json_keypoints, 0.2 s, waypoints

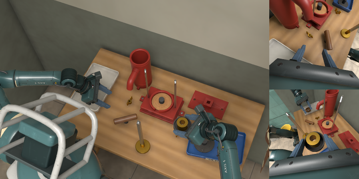R 438 -178 217, 2 76 -65, 100 -3 0, 65. L 421 179 81, 31 -52 -79, -85 -53 2, 57. Base. Camera -92 -484 1532, 36 35 -86, 58 -81 -9
{"right": {"points": [435.4, -269.8, 294.8, 395.9, -177.2, 217.0, 480.8, -179.8, 217.1]}, "left": {"points": [383.3, 241.7, 175.7, 388.4, 158.1, 81.4, 453.9, 199.4, 80.1]}, "base": [0.0, 0.0, 0.000]}

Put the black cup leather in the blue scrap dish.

{"right": {"points": [450.9, -305.3, 273.8, 423.7, -210.4, 196.0, 498.2, -218.5, 196.1]}, "left": {"points": [396.8, 285.8, 166.7, 366.7, 196.5, 74.7, 469.0, 232.0, 70.6]}, "base": [-0.1, 0.0, 0.000]}
